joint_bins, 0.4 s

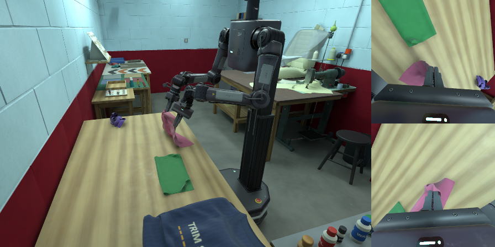R joints 10 13 -21 95 -29 -72 96, 543 -111 963, 43 5 -90, -60 -73 -33, 2. L joints 14 19 -23 94 -46 -66 129, 543 123 962, 42 -9 -90, 74 -54 40, 2. Torso joints 910. Base. Camera 788 1158 1463, -26 -87 -42, -96 28 0

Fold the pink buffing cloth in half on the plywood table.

148 115 133 85 130 134 122 4 148 116 127 84 133 137 117 0 128 128 128 128
